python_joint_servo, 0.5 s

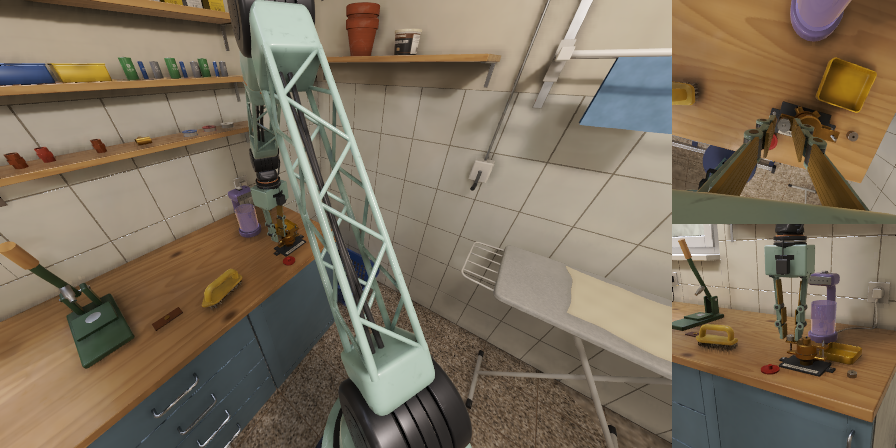R joints 24 38 104 0 38 147, 724 -304 101, 0 0 -100, 16 -99 0, 33. Torso joints 147. Base. Camera 35 142 713, 51 -63 -58, -78 -63 0
arm.servo_j([0.414, 0.659, 1.818, 0.005, 0.667, 2.567])
arm.gripper.move(0.033)
torso.move(0.147)
base.move(0.000, 0.000, 0.000)

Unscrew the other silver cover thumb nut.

arm.servo_j([0.414, 0.659, 1.818, 0.005, 0.667, 2.576])
arm.gripper.move(0.000)
